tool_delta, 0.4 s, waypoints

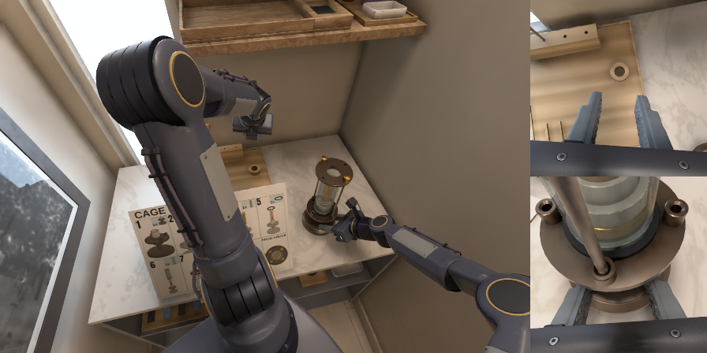R 221 774 438, -48 70 52, 73 0 68, 50. L -38 525 613, -4 88 48, 100 7 -5, 33. Base. Head 54 50. Camera 1541, 0 77 64, 100 0 0

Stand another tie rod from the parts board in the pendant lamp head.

R494498505500499500500 L548388557525523456500 B500500500 E499500
